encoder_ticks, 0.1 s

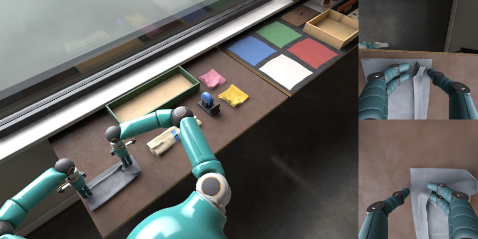R joints 111 50 -85 90 -89 77 66, 548 -95 23, 2 0 -100, -100 2 -2, 36, tips 0 -27 146, 12 26 147, -12 26 147. L joints 114 56 -93 96 -85 71 64, 535 128 19, 1 -1 -100, 100 0 1, 36, tips 0 27 146, 12 -26 146, -12 -26 147. Torso joints 377. Base. Camera -88 33 1119, 48 -36 -80, -62 -78 -2
3305,2612,1075,3073,1035,2924,2798,36,0,-27,146,12,26,147,-12,26,147,3345,2681,986,3136,1075,2853,2774,36,0,27,146,12,-26,146,-12,-26,147,377,0,0,2048

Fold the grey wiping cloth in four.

3302,2618,1076,3067,1028,2916,2786,36,0,-27,146,12,26,147,-12,26,147,3343,2677,988,3121,1071,2849,2764,36,0,27,146,12,-26,146,-12,-26,147,376,0,0,2048
